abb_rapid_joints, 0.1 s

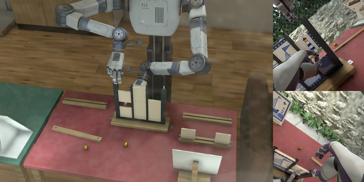R joints 97 39 -102 123 51 -79 92, 512 -100 308, 3 1 -100, 100 -3 3, 37, tips 15 21 124, 24 72 125, 6 73 125, -10 40 66, -21 39 59. L joints 54 13 -114 104 -21 -87 108, 452 -59 96, 49 -10 -86, -85 17 -50, 0, tips 33 -78 95, 29 -110 121, 5 -40 64, -10 -38 59, -22 -37 55. Torso joints 823. Base. Camera 1880 337 1419, -74 -19 -64, -22 97 -4
T_ROB_R: MoveAbsJ [96.8,39.2,-102.2,123.1,50.8,-79.1,92.5], vmax, fine, tool0;
T_ROB_R: g_MoveTo 36.7;
T_ROB_R: Set_thumb [14.8,20.9,124.4];
T_ROB_R: Set_index [24.1,72.3,125.0];
T_ROB_R: Set_middle [5.9,73.1,125.2];
T_ROB_R: Set_ring [-9.6,40.1,65.8];
T_ROB_R: Set_little [-21.3,38.8,59.5];
T_ROB_L: MoveAbsJ [54.5,13.5,-114.1,104.3,-20.8,-86.9,108.0], vmax, fine, tool0;
T_ROB_L: g_MoveTo 0.0;
T_ROB_L: Set_thumb [32.6,-78.2,95.0];
T_ROB_L: Set_index [28.9,-110.4,121.1];
T_ROB_L: Set_middle [5.5,-40.1,63.6];
T_ROB_L: Set_ring [-10.0,-37.6,58.8];
T_ROB_L: Set_little [-22.1,-37.1,54.9];
Set_torso [822.9];
Set_base [0.0,0.0,0.0];

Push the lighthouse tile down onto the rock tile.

T_ROB_R: MoveAbsJ [97.0,45.3,-103.8,118.9,51.6,-73.0,85.4], vmax, fine, tool0;
T_ROB_R: g_MoveTo 37.7;
T_ROB_R: Set_thumb [14.9,20.1,123.8];
T_ROB_R: Set_index [24.0,72.8,125.0];
T_ROB_R: Set_middle [5.8,73.6,125.2];
T_ROB_R: Set_ring [-9.6,40.1,65.7];
T_ROB_R: Set_little [-21.2,38.6,59.7];
T_ROB_L: MoveAbsJ [53.6,13.2,-114.7,103.3,-21.6,-86.7,108.7], vmax, fine, tool0;
T_ROB_L: Set_thumb [33.0,-78.3,95.1];
T_ROB_L: Set_index [27.9,-111.4,121.1];
T_ROB_L: Set_middle [5.4,-40.5,64.0];
T_ROB_L: Set_ring [-10.0,-37.5,59.6];
T_ROB_L: Set_little [-21.6,-37.3,54.9];
Set_torso [822.0];
